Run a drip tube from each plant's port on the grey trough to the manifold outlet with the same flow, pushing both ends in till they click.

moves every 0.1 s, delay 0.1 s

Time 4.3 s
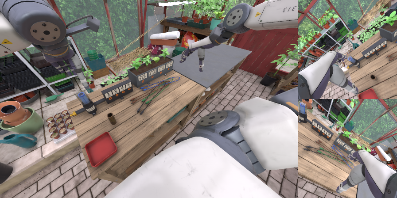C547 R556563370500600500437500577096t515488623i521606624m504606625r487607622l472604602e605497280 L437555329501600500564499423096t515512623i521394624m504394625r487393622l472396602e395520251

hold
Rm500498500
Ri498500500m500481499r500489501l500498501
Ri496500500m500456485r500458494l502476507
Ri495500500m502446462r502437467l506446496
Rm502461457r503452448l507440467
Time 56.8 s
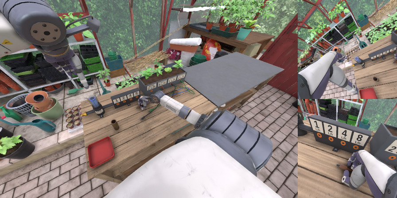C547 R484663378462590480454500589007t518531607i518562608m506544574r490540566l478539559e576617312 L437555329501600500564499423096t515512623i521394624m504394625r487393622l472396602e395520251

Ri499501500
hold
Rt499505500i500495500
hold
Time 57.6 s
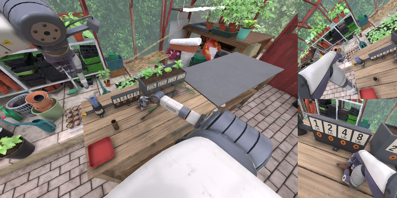C547 R484663378462590481454500589002t518535606i518558608m506544574r490540566l478539559e576617312 L437555329501600500564500423096t515512623i521394624m504394625r487393622l472396602e394520251

Rt501509496i502491495
Rt501509496i502491496m500500497r500500497
Rt500507498i500494498m500500497r500500497l501501498
R500501500t500503499i500497499m500500497l501501498
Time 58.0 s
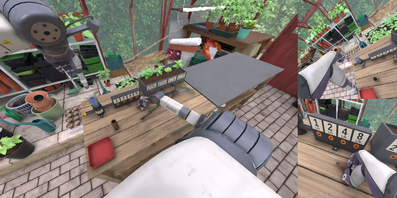C547 R484663378462590480454500589000t518537605i520554606m506544570r490540562l479540556e576617312 L437555329501600500564499423096t515512623i521394624m504394625r487393622l472396602e394520251

Rt500503499i500497499m500500497r500500497l500500498
Rt500504498i501495498m500500497l500500498
Rt500506498i501494498m500500497r500501497l500500498
R500500499t500507497i501493497m500500497l500501498
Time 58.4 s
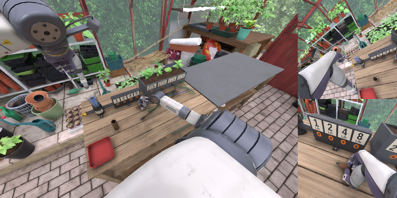C547 R484663378462590480454500589000t518537605i519555606m506544567r490540559l479540553e576617312 L437555329501600500564499423096t515512623i521394624m504394625r487393622l472396602e395520251

R501492498t501509496i502492496m500500497r500501498
R502484496500501500500i502491496m500501498l500501499
R502480496500507500500t500506497i500494497m500501498r499501499l500501499
R502483496500513500500t500504499i498497499r499501499
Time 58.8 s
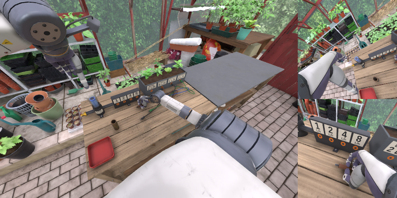C547 R484660377462590481455500589000t518538605i522554607m506545563r490541557l478541552e577617312 L437555329501600500564499423096t515512623i521394624m504394625r487393622l472396602e395520251

R501485497500517500500i498496499
R501486498500519500500r500501499
R501487498500520500500t501505498i501495498
R501488498500521500500t501506497i501495497
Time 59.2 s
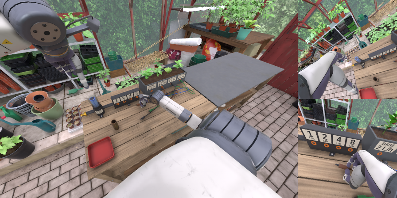C547 R485654376459590490477500597000t517537606i519554608m506545562r490542556l478542551e576621307 L437555329501600500564499423096t515512623i521394624m504394625r487393622l472396602e395520251

R501489498500520500500t501507497i501494497
R501491497500520500500t501508496i501493496
R502492496500520499500t502509495i502492495
R503492494500520499500t502510495i502491495
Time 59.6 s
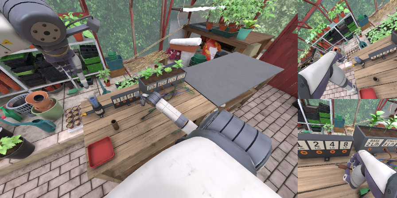C547 R485650376457590502504500600000t517537606i519554608m506545562r490543556l478542551e569627300 L437555329501600500564499423096t515512623i521394624m504394625r487393622l472396602e394520251

R504495493500520500500t502511494i502490494
R503499494500520500500e479510485
R501503497500521500500e476509488
R499505502500520499500
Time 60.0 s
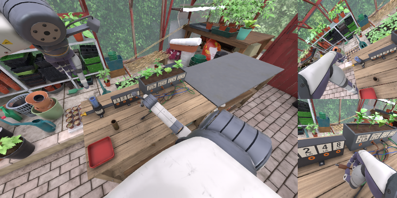C547 R487648374460590515535500594000t517538606i519554607m506545562r490543556l478542551e558632292 L437555329501600500564499423096t515512623i521394624m504394625r487393622l472396602e394520251

R497506504500520499500t502507497i502493497
R496505506500520500500t501506497i501494497
R495505506500520500500t501505498i500495498e474501504
R495505507500520500500t501505498e480498513
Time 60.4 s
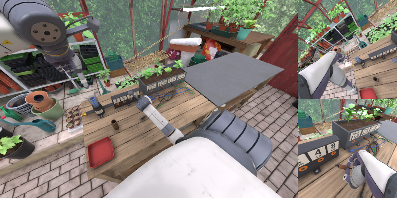C547 R486650376464590524556501583000t517538606i519554608m506545562r490543556l478542551e549634291 L437555329501600500564499423096t515512623i521394624m504394625r487393622l472396602e395520251

R495506508500520499500e482496518
R495507509500520500500e481495519
R494507509500521500500e479493520
R494506509500521500500e478492520
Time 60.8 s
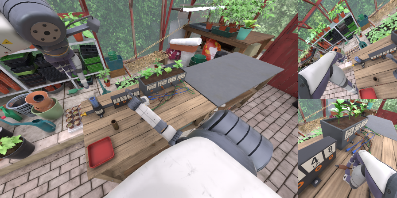C547 R484653380473590533579500562000t516537606i519554608m506545562r490543556l478542551e540632298 L437555329500600500564499423096t515512623i521394624m504394625r487393622l472396602e394520251

R494506509500520500500e473492516
R495506509500519499500
R496504506499512500500
hold
